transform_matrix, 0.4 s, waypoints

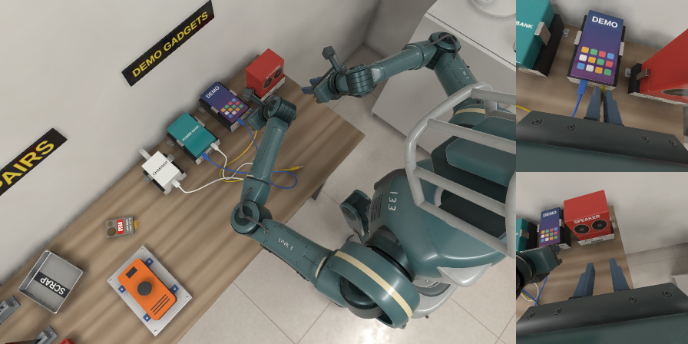R 493 -153 155, 65 1 -76, 2 -100 0, 27. L 596 1 62, 60 1 -80, 1 -100 -1, 8. Base. Camera 179 371 1053, 25 -23 -94, -73 -68 -3
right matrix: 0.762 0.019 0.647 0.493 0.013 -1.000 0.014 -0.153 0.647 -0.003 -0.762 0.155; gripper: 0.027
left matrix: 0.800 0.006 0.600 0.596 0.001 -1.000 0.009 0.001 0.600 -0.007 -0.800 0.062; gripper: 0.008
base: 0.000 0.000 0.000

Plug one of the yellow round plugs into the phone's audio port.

right matrix: 0.763 0.019 0.646 0.493 0.013 -1.000 0.015 -0.153 0.646 -0.003 -0.763 0.154
left matrix: 0.793 0.006 0.610 0.611 0.002 -1.000 0.007 0.001 0.610 -0.004 -0.793 0.062; gripper: 0.000
